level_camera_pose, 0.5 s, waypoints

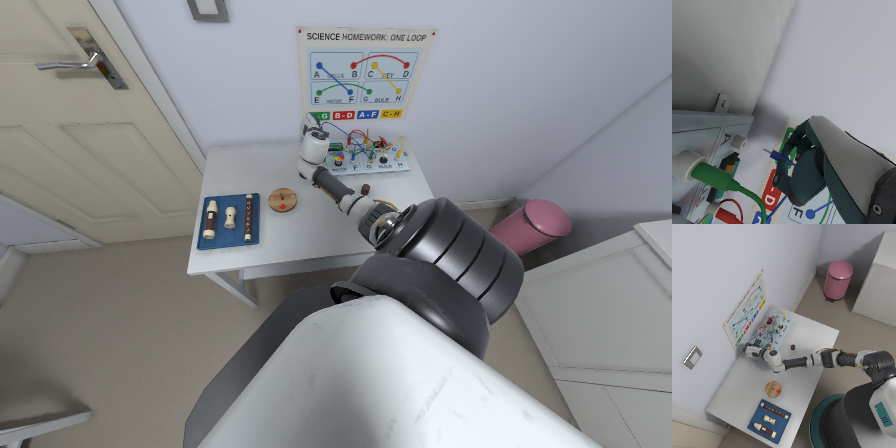R -14 547 713, 53 41 74, -82 1 58, 0, tips 18 34 106, 19 54 109, 7 45 63, -10 43 56, -22 42 51. Base. Head -52 57. Camera 639, 6 87 50, 100 -7 0
R497637428553541574418501558000t500500500i500500500m500500500r500500500l500500500 B500500500 E500500

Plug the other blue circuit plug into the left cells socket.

R497641427554539574419500559000t501513493i503487491r499500500l501500500 E501500
